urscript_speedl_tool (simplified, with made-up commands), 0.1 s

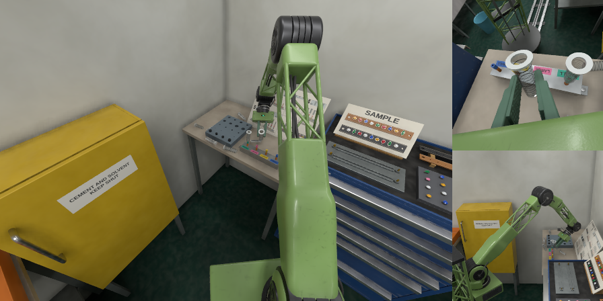R 189 626 752, -11 63 -77, -98 7 20, 23. Base. Head -5 44. Camera 741, 0 69 72, 100 0 0

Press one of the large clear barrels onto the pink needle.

speedl(in_tool([0.087, 0.039, 0.032, 0.08, 0.85, -0.29]), a=5)
rq_move(255)
set_base([0.000, 0.000, 0.00])
set_head([0.00, 0.00])
